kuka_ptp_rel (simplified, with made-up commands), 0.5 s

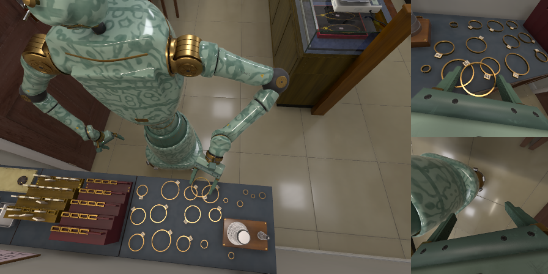R joints 6 55 -73 85 -138 31 0, 127 -320 546, -10 23 -97, 48 -84 -25, 110. L joints 1 76 -35 128 10 -30 -111, 420 284 871, 73 -35 -59, -43 -90 1, 79. Torso joints 327. Base. Camera 539 338 1650, -40 -6 -92, -6 100 -4

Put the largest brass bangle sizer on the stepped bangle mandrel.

L: PTP_REL {A1 0.71, A2 2.11, A3 0.71, A4 2.12, A5 2.09, A6 -1.63, A7 1.39}
L: GRIP(73.3)
